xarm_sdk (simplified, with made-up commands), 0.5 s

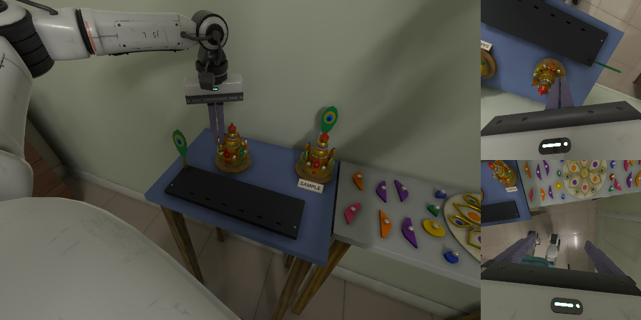R 404 -175 362, 0 0 -100, 0 -100 0, 128. L 470 394 78, 0 0 -100, -72 69 0, 2. Base. Head 38 43. Camera 135 52 437, 58 46 -68, 62 -78 0
right.set_servo_cartesian([404.3, -174.6, 362.0, -180.0, 0.0, 0.0])
right.set_gripper_position(850)
left.set_servo_cartesian([470.5, 393.9, 78.2, -179.8, -0.1, -133.8])
left.set_gripper_position(15)
base.move(0.0, 0.0, 0.0)
head.move(38.4, 42.7)

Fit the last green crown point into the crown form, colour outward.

left.set_servo_cartesian([470.1, 393.4, 72.1, -179.8, -0.1, -133.8])
left.set_gripper_position(3)
base.move(-0.1, 0.0, 0.0)
